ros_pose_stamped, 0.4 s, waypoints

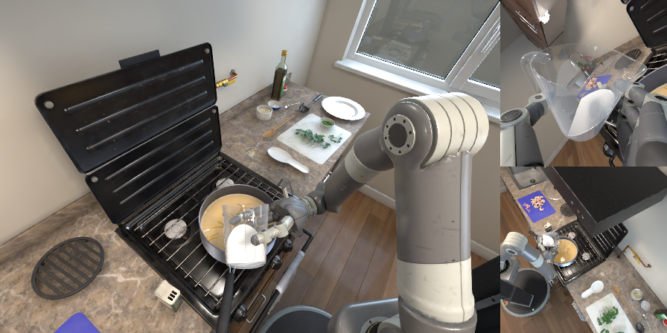R 334 -284 1112, 94 35 -1, 23 -62 -75, 106, tips 0 -67 176, 30 62 178, 0 62 178, -30 59 178. Camera 425 13 1668, -16 -68 -71, -99 14 9
pose: {position: {x: 0.3341, y: -0.2837, z: 1.1121}, orientation: {x: -0.688, y: 0.174, z: -0.579, w: 0.402}}
gripper: {position: 0.1055}
thumb: {thumb_x: 0.0000, thumb_y: -0.0668, thumb_z: 0.1760}
index: {index_x: 0.0303, index_y: 0.0616, index_z: 0.1781}
middle: {middle_x: 0.0000, middle_y: 0.0621, middle_z: 0.1778}
ring: {ring_x: -0.0303, ring_y: 0.0587, ring_z: 0.1781}

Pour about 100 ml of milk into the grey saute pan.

pose: {position: {x: 0.3338, y: -0.2860, z: 1.1136}, orientation: {x: -0.650, y: 0.219, z: -0.566, w: 0.457}}
gripper: {position: 0.0906}
thumb: {thumb_x: 0.0000, thumb_y: -0.0380, thumb_z: 0.1750}
index: {index_x: 0.0303, index_y: 0.0445, index_z: 0.1777}
middle: {middle_x: 0.0000, middle_y: 0.0450, middle_z: 0.1775}
ring: {ring_x: -0.0303, ring_y: 0.0438, ring_z: 0.1777}
